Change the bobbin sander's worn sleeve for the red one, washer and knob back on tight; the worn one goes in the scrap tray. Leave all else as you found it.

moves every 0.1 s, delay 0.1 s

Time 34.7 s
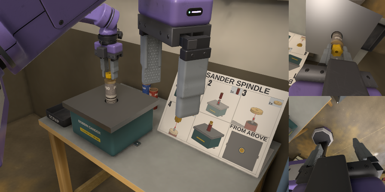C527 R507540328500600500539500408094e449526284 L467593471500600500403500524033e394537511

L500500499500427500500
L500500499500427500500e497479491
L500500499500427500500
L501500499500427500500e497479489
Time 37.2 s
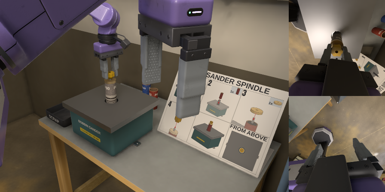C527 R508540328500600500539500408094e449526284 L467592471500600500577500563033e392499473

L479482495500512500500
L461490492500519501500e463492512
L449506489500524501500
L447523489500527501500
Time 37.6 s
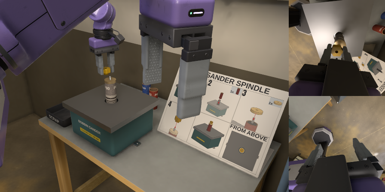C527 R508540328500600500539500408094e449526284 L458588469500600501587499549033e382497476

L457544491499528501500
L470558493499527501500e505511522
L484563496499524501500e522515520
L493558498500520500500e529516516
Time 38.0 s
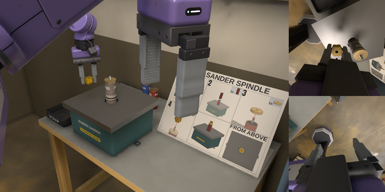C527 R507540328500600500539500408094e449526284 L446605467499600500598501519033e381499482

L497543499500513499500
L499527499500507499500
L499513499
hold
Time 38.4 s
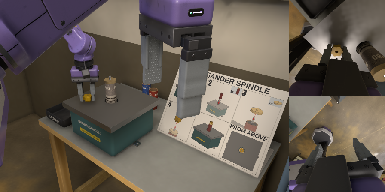C527 R508540328500600500539500408094e449526284 L445617466500600500600500507033e388503484

hold
hold
L500501501500500500529
hold
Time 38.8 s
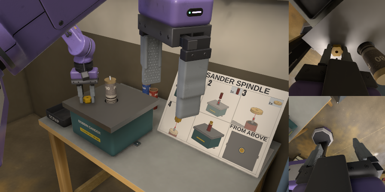C527 R508540328500600500539500408094e449526284 L445617466500600500600500507038e388503484

hold
hold
L500498500
L500491500
L500481500500502500500
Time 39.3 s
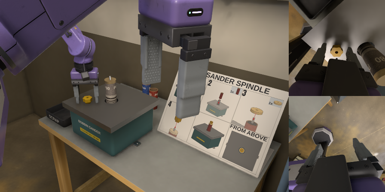C527 R508540328500600500539500408094e449526284 L445617467500600500600500507062e388503484

L501465500500507500500
L503450500500514500500e469496508
L509441502500519500500e470499511
L517440504500522500500e480502511
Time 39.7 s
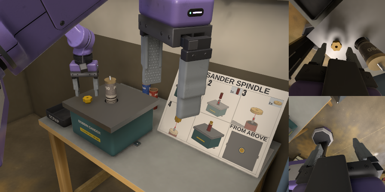C527 R508540328500600500539500408094e449526284 L446605467500600500600500498062e379501486

L530447507500524501500e500505508
L542459509500524501500e519509506
L549479511500524501500
L548499511500524500500
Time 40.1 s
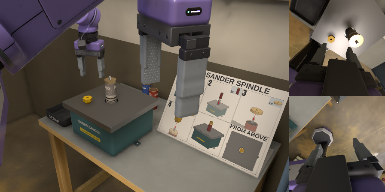C527 R507540328500600500539500408094e449526284 L456588469500600500596500471062e382504489

L536518508500522500500
L521530505500519500500
L509529502500513499500e516515509
L503521501e509510508
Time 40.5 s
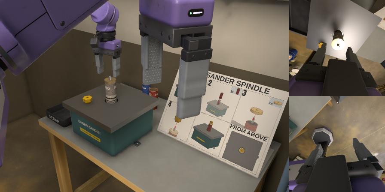C527 R508540328500600500539500408094e449526284 L467593471499600500586501448062e392509491

L501511500
hold
hold
hold
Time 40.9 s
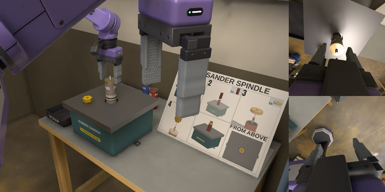C527 R508540328500600500539500408094e449526284 L468597471500600500584500445062e393510492

hold
L499500500500500500460
L499500500500500500460
L500500500500500500460
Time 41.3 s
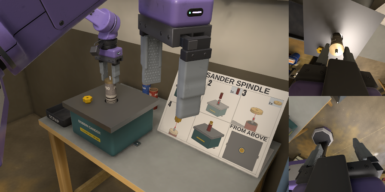C527 R508540328500600500539500408094e449526284 L467597471500600500584500445044e393510492

L500500500500500500490
L500500500500500500490
L500500500500500500490
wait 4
L500492500
L500484500
L500476498500502500500
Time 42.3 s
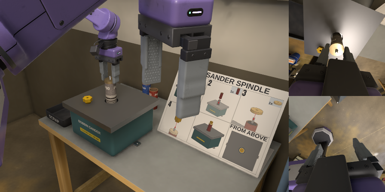C527 R508540328500600500539500408094e449526284 L468595471500600500584500445044e392510492

L500473492500504500500
L501479475500509500500e501494491
L502489457500513500500e510496487
L502508447500517501500e519500485
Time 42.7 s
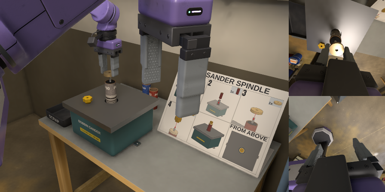C527 R507540328500600500539500408094e449526284 L468588465500600500579500438044e392507489

L502526448500518501500e526505486
L501546459500518500500e530512492
L501558473499517500500
L500562486499516499500
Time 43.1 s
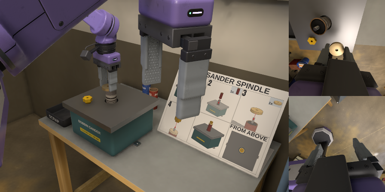C527 R508540328500600500539500408094e449526284 L468601450499600501564501423044e401510485

L500557494499513500500
L499542498500509499500e518518503
L499527500
L499513500
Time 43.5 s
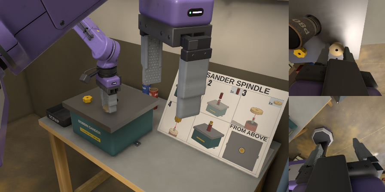C527 R508540328500600500539500408094e449526284 L468617448500600500555500416044e408517486

hold
hold
L500500500
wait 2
L500500500500500500518
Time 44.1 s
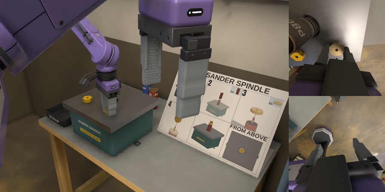C527 R508540328500600500539500408094e449526284 L468618448500600500554500416044e409517486

L500499500
L500492500
L500482500500499500500
L500465501
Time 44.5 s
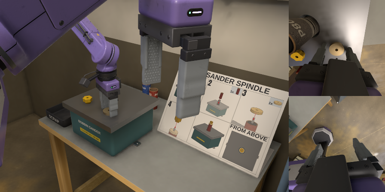C527 R508540328500600500539500408094e449526284 L468617448500600500554500416062e408516486

L500452503e479485503
L500442508
L499439513500499501500
L499441523
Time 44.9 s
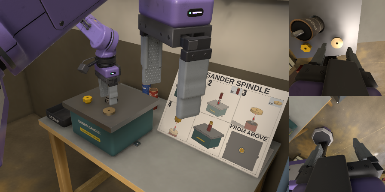C527 R508540328500600500539500408094e449526284 L468601450501600500555500417062e400511487

L498448533e473493512
L498466543500499500500
L497486549
L498513544500499501500
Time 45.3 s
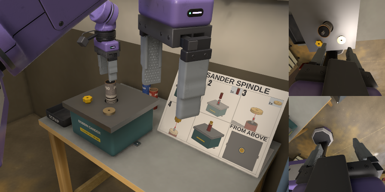C527 R507540328500600500539500408094e449526284 L468585463501600500556500417062e391509492

L498534532500499501500e500516518
L499548518e509517514
L500550508e512516510
L500539502e511512506
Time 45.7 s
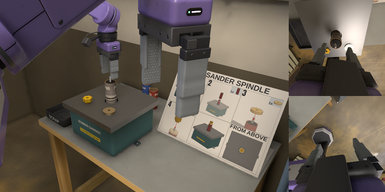C527 R508540328500600500539500408094e449526284 L467596471499600500557500418062e393515497

L499527500
hold
L500505500
L500501500
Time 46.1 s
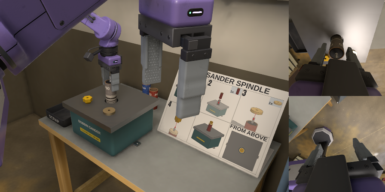C527 R508540328500600500539500408094e449526284 L467604471499600500557500418062e395517497

L500501500500500500476
L500500500
hold
hold
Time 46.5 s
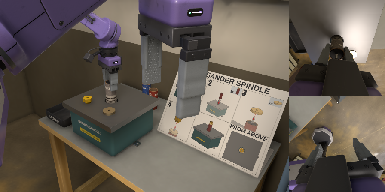C527 R508540328500600500539500408094e449526284 L467605471499600500557500418041e395517497

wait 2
L500490500
L500480500500499499500
L500466500
L500456500e487488496
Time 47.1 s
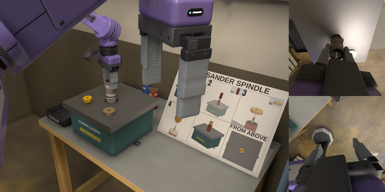C527 R508540328500600500539500408094e449526284 L467601471500600500557500418042e393515497

L500450500500500500500e486488495
L500448500e487488494
L500446500e488487491
L498445501e488486490
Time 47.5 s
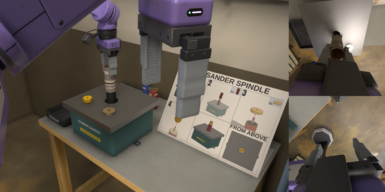C527 R508540328500600500539500408094e449526284 L467585471500600500557500418041e388511495

L490452506e482489495
L479464513
L466488522
L457510529
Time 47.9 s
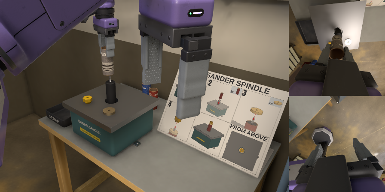C527 R508540328500600500539500408094e449526284 L464569474500600500557500418041e380508495

L452529532500499501500e455525534
L451539532e456543544
L453544531e458559548
L454547530e459571545
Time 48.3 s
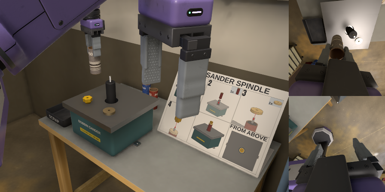C527 R507540328500600500539500408094e449526284 L448578484500600500558500418041e365520508

L455548530e458576536
L456549528e457582527
L457550528501499500500
L458552526
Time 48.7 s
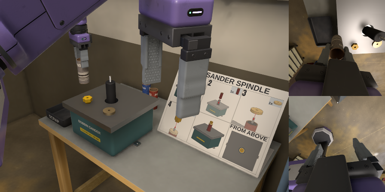C527 R508540328500600500539500408094e449526284 L433594494500600499558499418041e351547519

L461555524501498501500
L464558521
L470562518
L476564515
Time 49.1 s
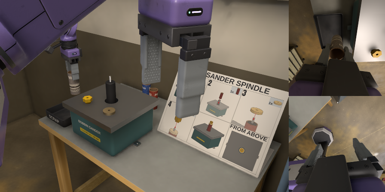C527 R507540328500600500539500408094e449526284 L421612503500600500559499419041e338572516

L484562509
L491556505e487531485
L496542501
L499527500
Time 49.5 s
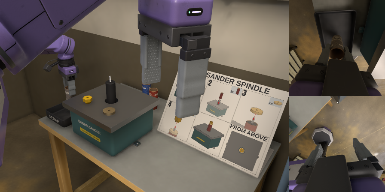C527 R508540328500600500539500408094e449526284 L416633506499600500559500420041e332583511

L500513499
hold
L500502500
hold
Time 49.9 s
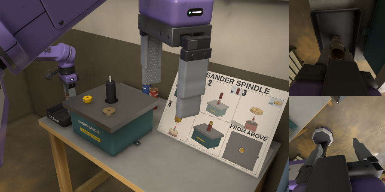C527 R508540328500600500539500408094e449526284 L416637506500600500559500419041e332585510

hold
L500500500500500500521
hold
hold
L500500500
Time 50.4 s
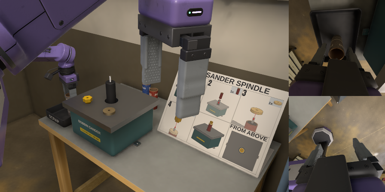C527 R508540328500600500539500408094e449526284 L416637506500600500559500419062e332585510

L500498500
L500491500
L501480500
L506463501500500499500
L513450503501502498500
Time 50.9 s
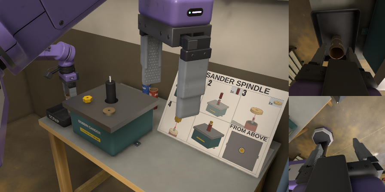C527 R508540328500600500539500408094e449526284 L416631506500600500559500419062e333582512

L529449506502503497500
L544456509503504497500
L558469511503505496500
L565480513503505495500e557413511
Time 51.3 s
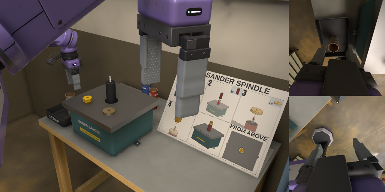C527 R507540328500600500539500408094e449526284 L426617508503600503557501418062e344561519

L570489514503505494500e563427502
L572495514503506494500e565449497
L572499514503506494500
L572502514503506493500
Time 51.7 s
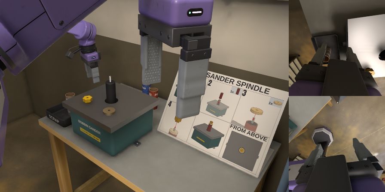C527 R508540328500600500539500408094e449526284 L449613512508600506552501414062e366540518

L572503513503506493500
L572503513503506493500
L572503513503506493500e558505486
L572504514503505493500e556513484
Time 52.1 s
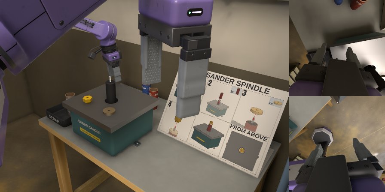C527 R508540328500600500539500408094e449526284 L473614516514599508546500411062e387536514

L571507515503505493500e556519482
L570510515503505493500e556524478
L568515514503505493500e555530474
L562521513503505494500e554537470
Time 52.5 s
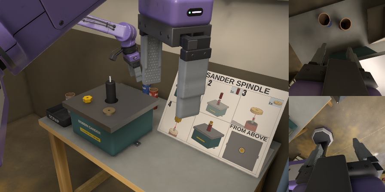C527 R508540328500600500539500408094e449526284 L497616520521597509540500408062e406544506

L546525510503504495500e540535475
L529526507502503496500
L513519505
hold
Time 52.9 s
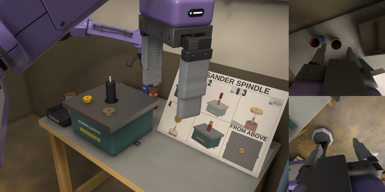C527 R508540328500600500539500408094e449526284 L512624523526596510536500407062e418554499

hold
hold
hold
L500500501
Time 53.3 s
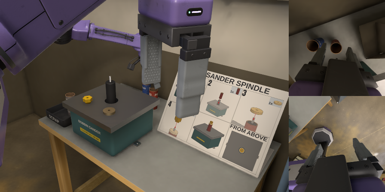C527 R508540328500600500539500408094e449526284 L513625523527596510536500407062e418555499

L500504501
L499512500
L499523500
L499532500
L500532500
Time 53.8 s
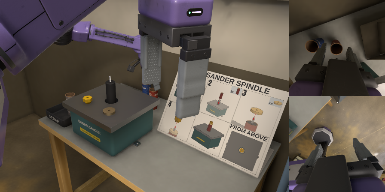C527 R508540328500600500539500408094e449526284 L512630523527596510536500407062e418558498

L500524500
L500513500
hold
L500502500
